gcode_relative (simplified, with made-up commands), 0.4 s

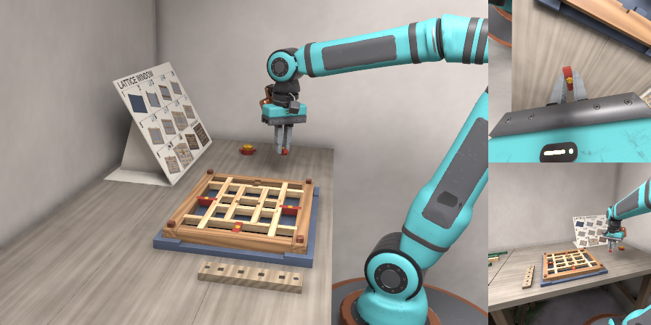R 367 -152 888, -1 -1 -100, 88 47 -1, 13. Camera 398 1089 1264, 5 -95 -32, -100 -7 4

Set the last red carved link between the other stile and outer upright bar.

G91 G1 X36.2 Y83.8 Z-3.3 A0.1 B-0.2 C-20.4 S0.0
